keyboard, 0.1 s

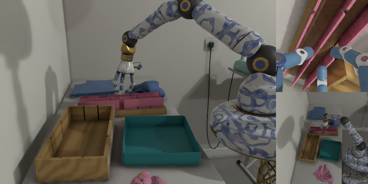R -82 379 1157, -17 98 -2, 15 1 -99, 33, tips 0 -25 147, 21 12 147, -21 12 147. Base. Camera 504, 0 32 95, 100 1 0

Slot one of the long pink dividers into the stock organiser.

> a2 f8 x6 thumb 0 3 0 index -2 -1 0 middle 2 -2 0
